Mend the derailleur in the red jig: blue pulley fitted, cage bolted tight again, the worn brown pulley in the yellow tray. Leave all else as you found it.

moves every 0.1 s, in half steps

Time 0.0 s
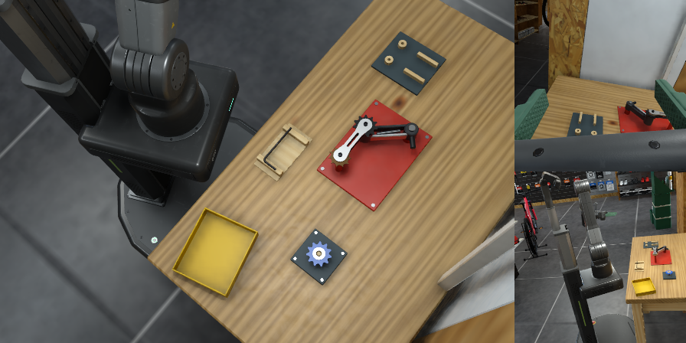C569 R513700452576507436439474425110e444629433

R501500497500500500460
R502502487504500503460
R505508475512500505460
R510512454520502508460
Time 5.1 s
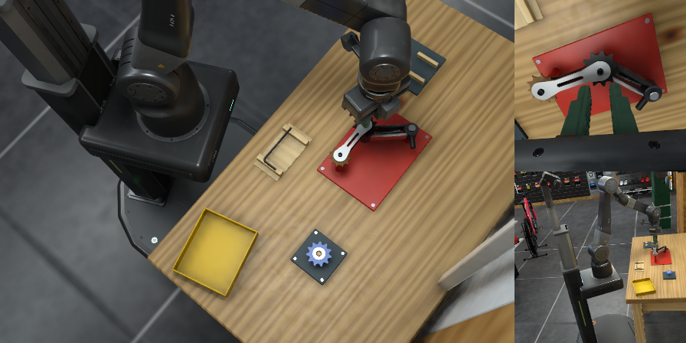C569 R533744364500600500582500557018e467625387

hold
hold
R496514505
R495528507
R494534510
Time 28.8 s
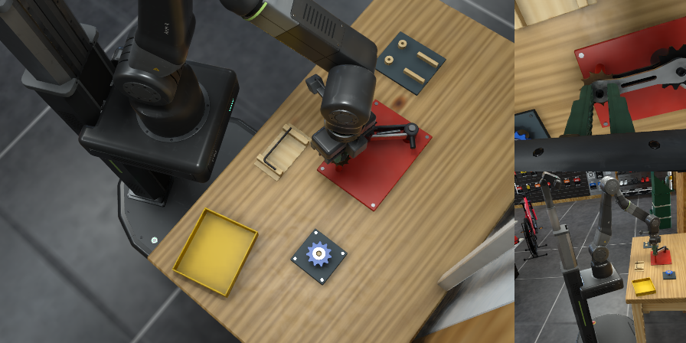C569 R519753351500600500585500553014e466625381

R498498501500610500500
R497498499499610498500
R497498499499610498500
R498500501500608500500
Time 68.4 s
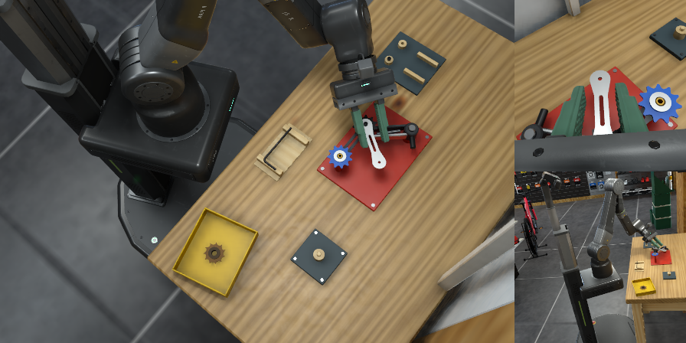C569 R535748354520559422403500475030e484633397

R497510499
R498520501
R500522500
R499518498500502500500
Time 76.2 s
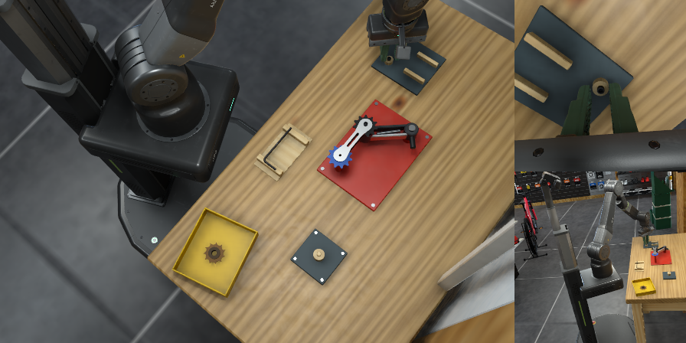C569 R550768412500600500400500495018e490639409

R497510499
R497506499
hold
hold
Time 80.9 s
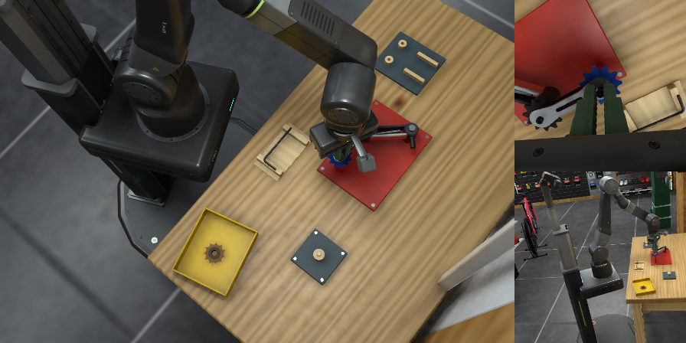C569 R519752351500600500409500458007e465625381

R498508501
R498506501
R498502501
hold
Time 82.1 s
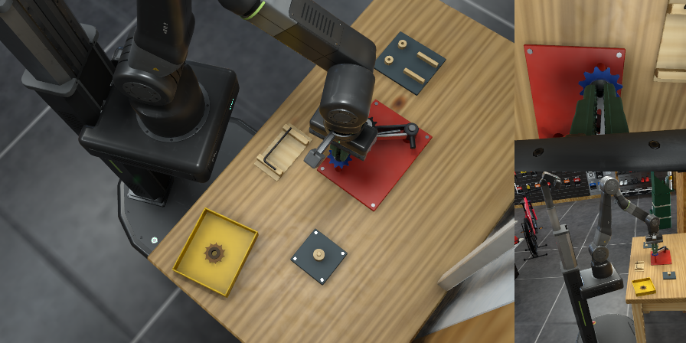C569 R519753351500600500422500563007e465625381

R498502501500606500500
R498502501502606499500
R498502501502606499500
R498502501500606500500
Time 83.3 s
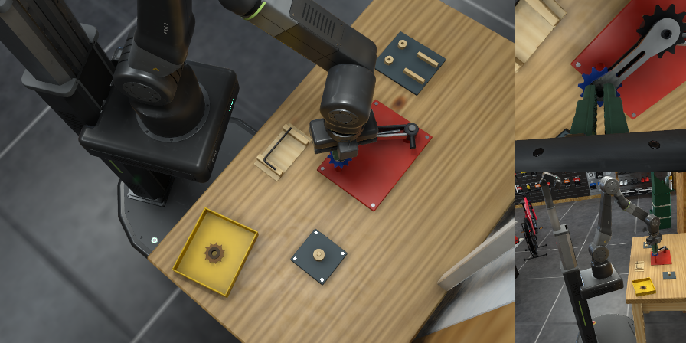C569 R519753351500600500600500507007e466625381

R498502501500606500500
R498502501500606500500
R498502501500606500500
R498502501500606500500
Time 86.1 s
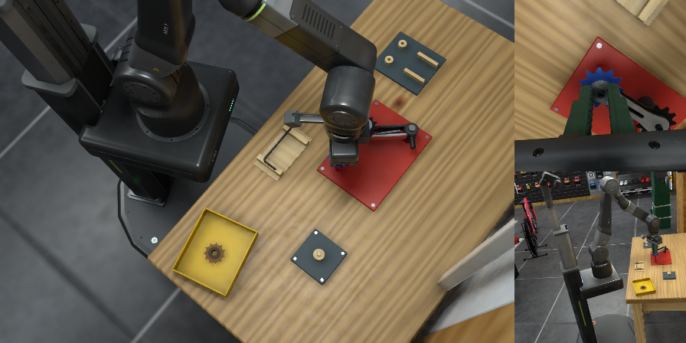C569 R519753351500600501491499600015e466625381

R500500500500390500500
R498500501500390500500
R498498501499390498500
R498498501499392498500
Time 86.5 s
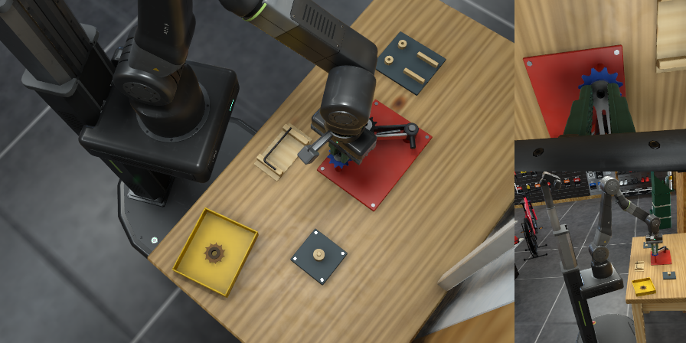C569 R519753351500600500420500560015e466625381

R498500501500392500500
R498500501500390500500
R500498500500390500500
R498498501500390500500
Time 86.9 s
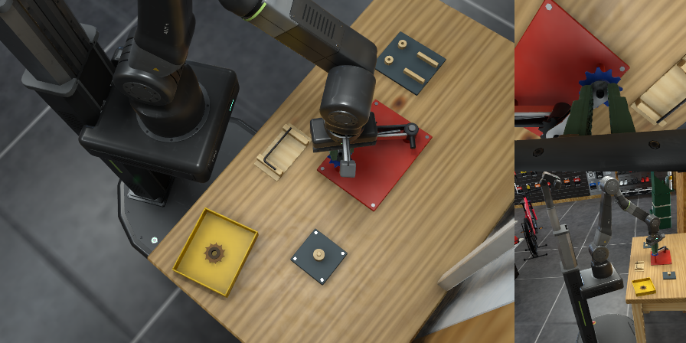C569 R519753351500600500402500481015e466625381

R498500501500390500500
R497500499499392498500
R499498498499400498500
R500498500500436500500
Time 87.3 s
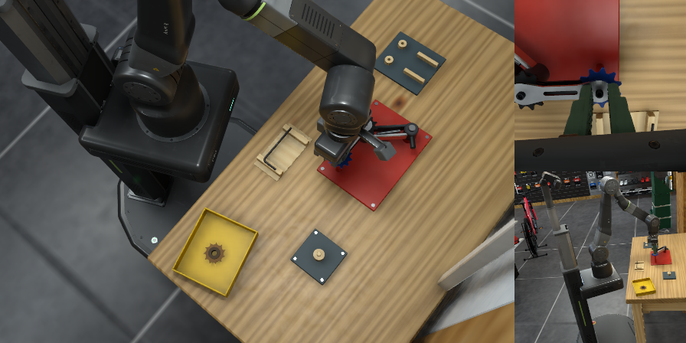C569 R519753350500600500446500416015e466625381

hold
R498500501
R498500501500500500485
hold
hold
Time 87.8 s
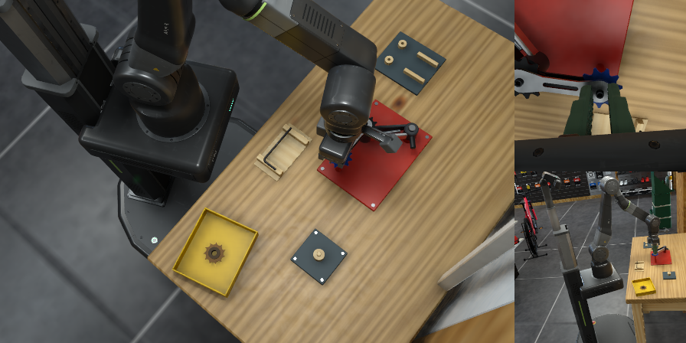C569 R519753351500600500455500411015e466625381

hold
hold
hold
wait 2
R497498499500546500500
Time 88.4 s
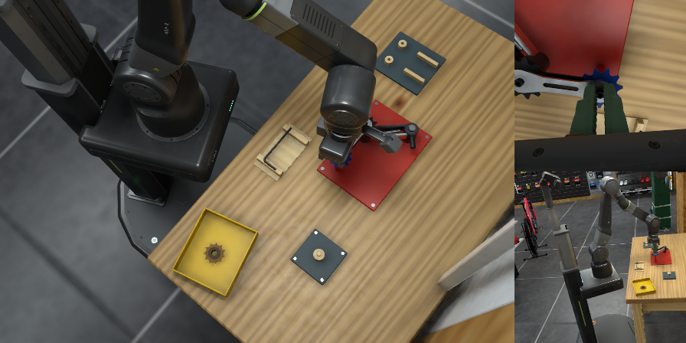C569 R519753351500600500451500413007e466625381

R497498499500594500500
R497498499500608500500
R498498501500608500500
R498498501500610500500
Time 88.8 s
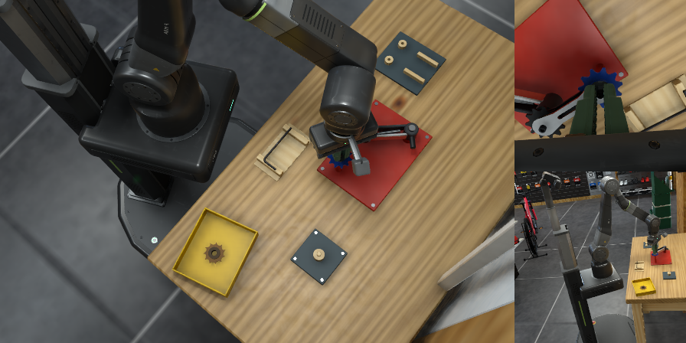C569 R519753351500600500403500477007e466625381

R498498501500610500500
R498498501500610500500
R498498501500610500500
R500498500500608500500
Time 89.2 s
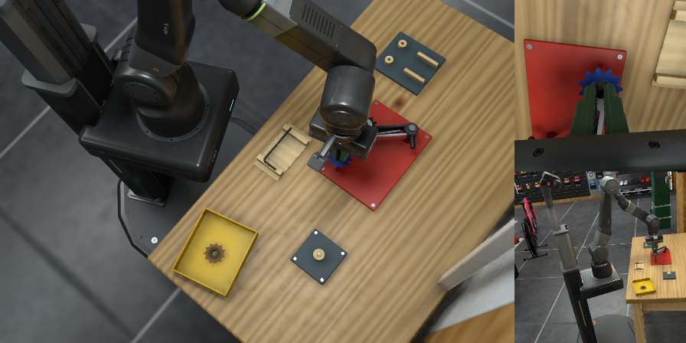C569 R519753351500600500418500557007e466625381

R500498500500608500500
R500498500500610500500
R500498500500610500500
R500498500500610500500
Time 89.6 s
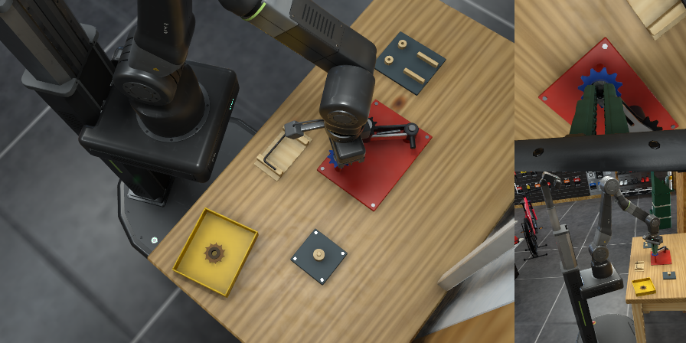C569 R519753351500600500487500599007e466625381

R500498500500610500500
R500498500500610500500
R499498498500608500500
R499498498500608500500
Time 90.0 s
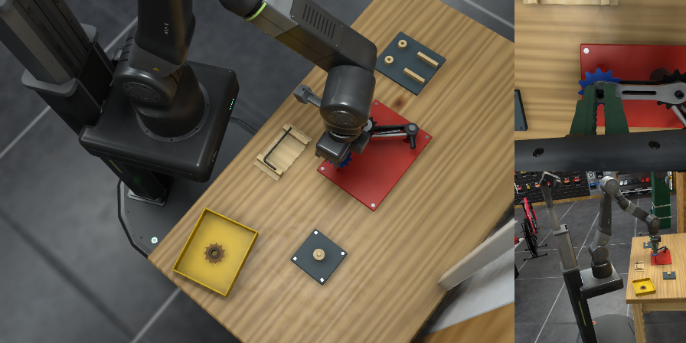C569 R519753351500600501564500576007e466625381

R499498498500610500500
R499498498500610500500
R499498498497610499500
R499498498498610501500
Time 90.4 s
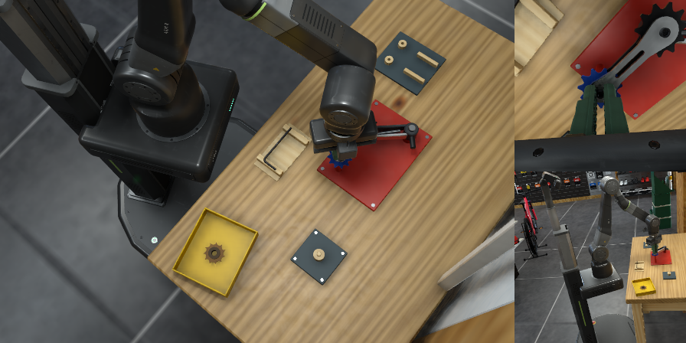C569 R519753351500600500600500503007e466625381

R499498498500608500500
R499498498500608500500
R499498498499610498500
R499498498497610499500
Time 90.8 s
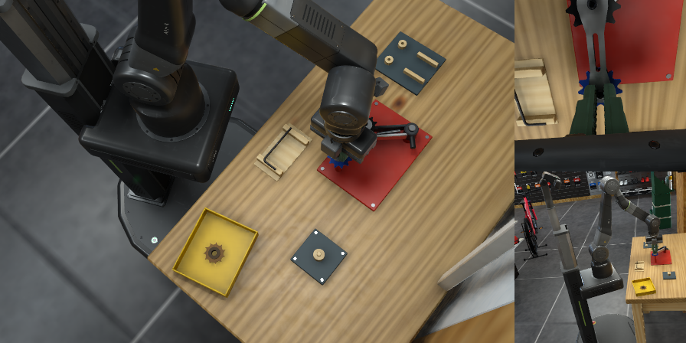C569 R519753351500600501569500428007e466625381

R499498498498610501500
R497498499500610500500
R497498499500602500510
R497498499500562500507
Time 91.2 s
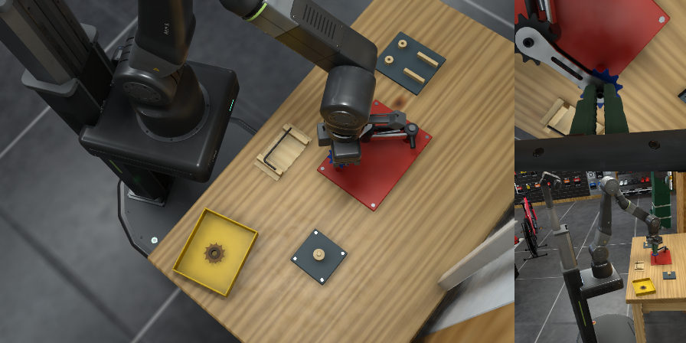C569 R519753351500600501500501400007e466625381

R497498499500522500500
hold
R498498501500492500500
R498500501500452500500
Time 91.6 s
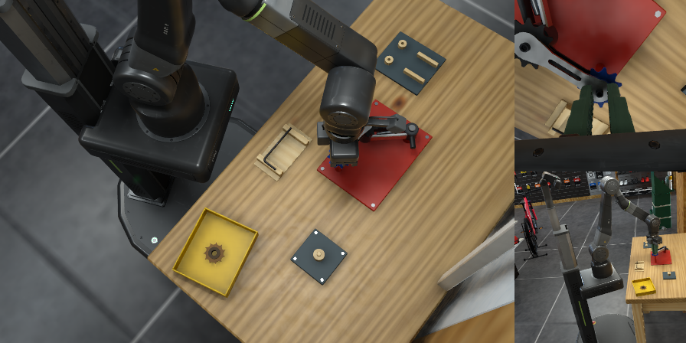C569 R519753351500600501503501400014e466625381

R500500500499412498500
R500500500499394498500
R498498501500390500500
R498498501500390500500
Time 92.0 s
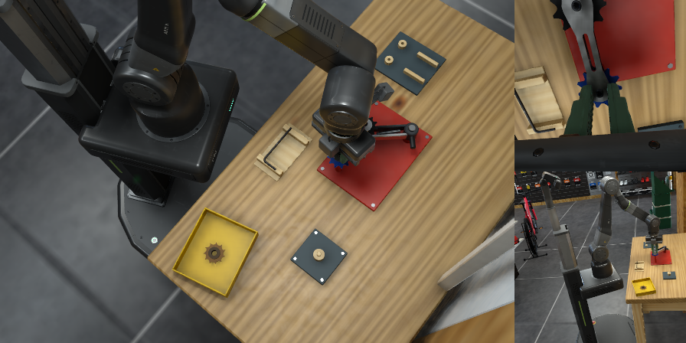C569 R519753351500600500574500433014e466625381

R498500501500390500500
R498500501500390500500
R498500501500392500500
R498498501500392500500
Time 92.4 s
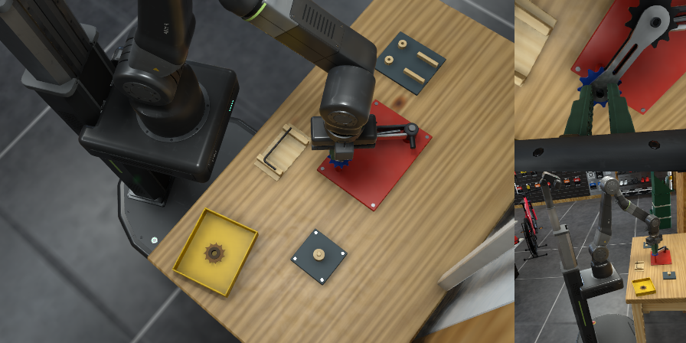C569 R519753351500600500600500509014e466625381

R498498501500390500500
R500500500500390500500
R499500498500390500500
R497498499500390500500
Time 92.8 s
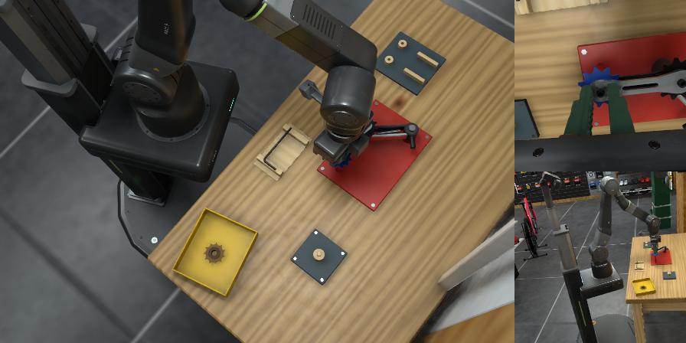C569 R519753350500600500560500580014e466625381

R498498501500392500500
R498500501500392500500
R500500500500390500500
R498498501500390500500
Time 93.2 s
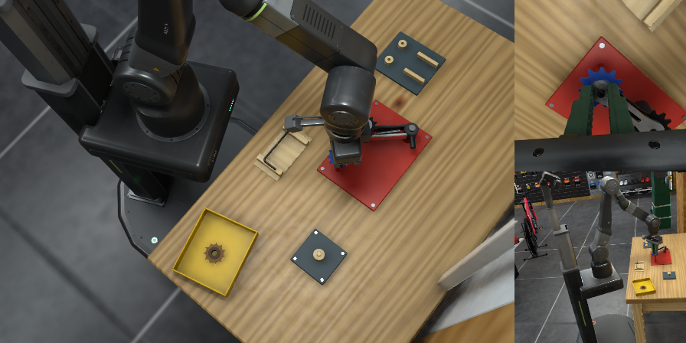C569 R519753350500600500481500598014e466625381

R498498501500390500500
R498500501500390500500
R500500500500390500500
R500500500500392500500
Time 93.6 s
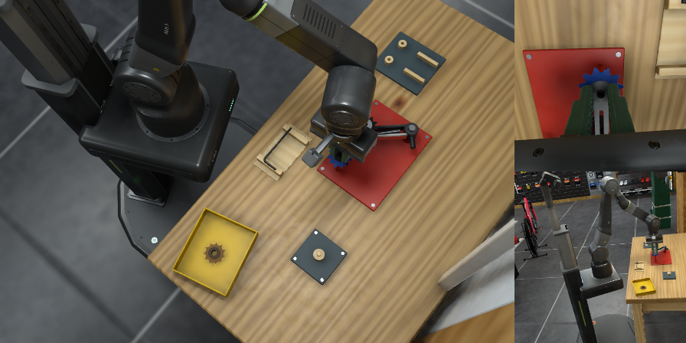C569 R519753351500600500414500551014e466625381

R498498501500392500500
R498498501500390500500
R498498501501390497500
R498500501502390499500
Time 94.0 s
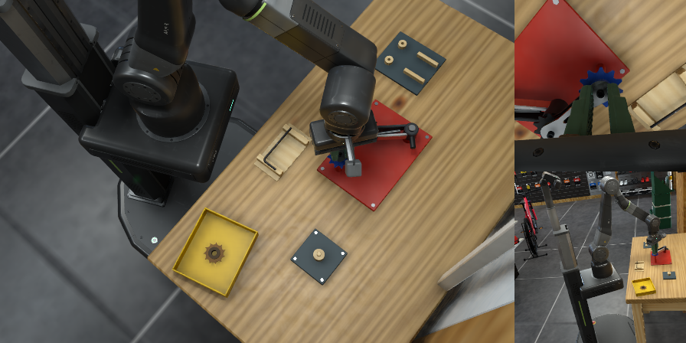C569 R519753351500600500404500471014e466625381

R497500499500390500500
R500500500500390500500
R498498501500398500500
R498498501499438498500
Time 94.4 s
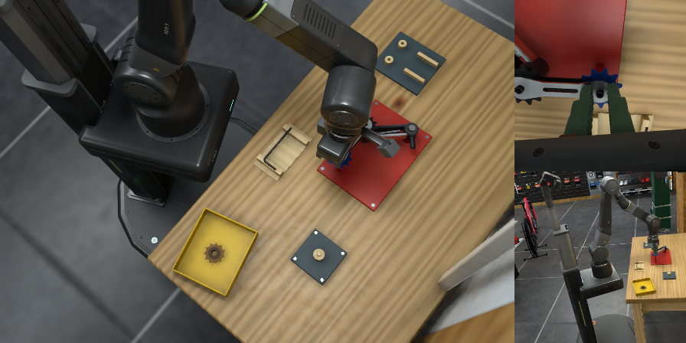C569 R519753351500600500451500413014e466625381

R498498501499480498500
hold
R500500500500500500486
hold
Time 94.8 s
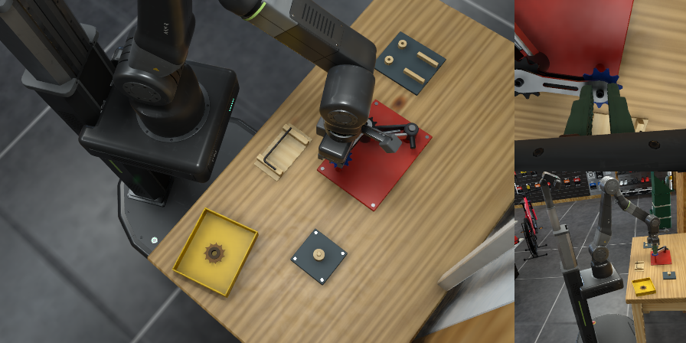C569 R519753351500600500455500411014e466625381

hold
hold
hold
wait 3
R497500499500546500500
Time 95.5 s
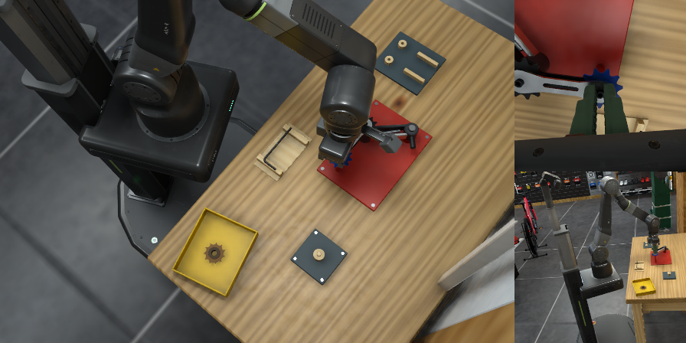C569 R519753351500600500454500411007e466625381

R497500499500592500500
R497500499500608500500
R498500501500610500500
R498500501500610500500
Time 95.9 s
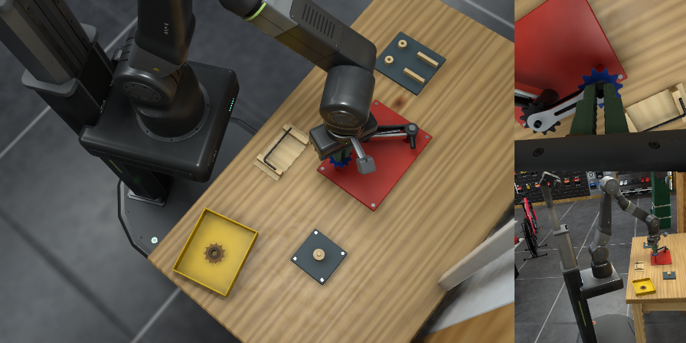C569 R519753351500600500406500467007e466625381

R498500501500610500500
R498500501500608500500
R498500501500608500500
R500500500500610500500
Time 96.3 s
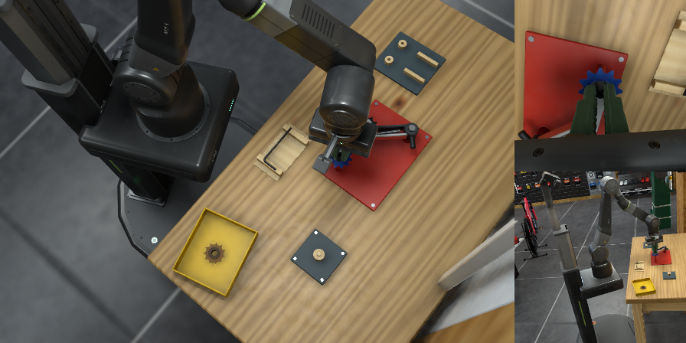C569 R519753351500600500412500548007e466625381

R500500500500610500500
R500500500500610500500
R500500500500610500500
R500500500500610500500
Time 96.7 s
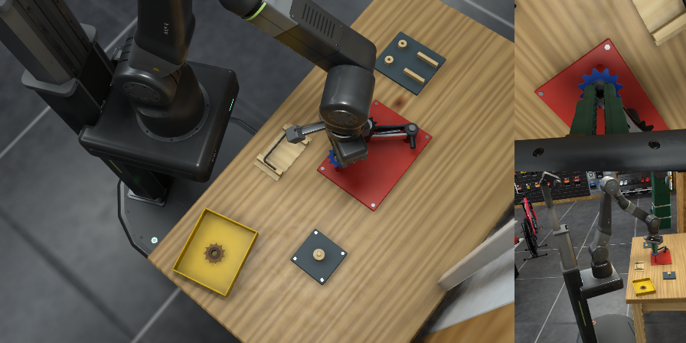C569 R519753351500600500477500597007e466625381

R500500500500608500500
R500500500500608500500
R500500500499610498500
R499500498499610498500
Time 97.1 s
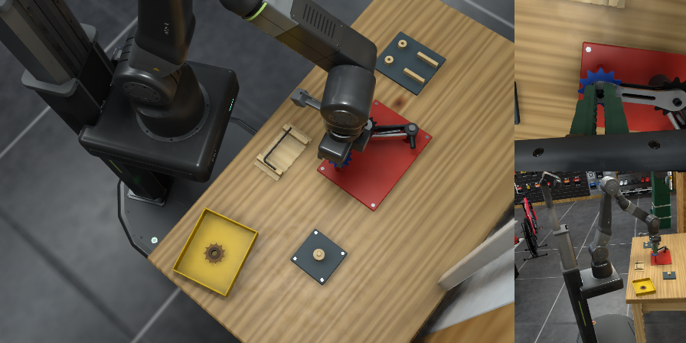C569 R519753351500600500556500583007e466625381

R499500498500610500500
R499500498500610500500
R499500498500610500500
R499500498499608498500
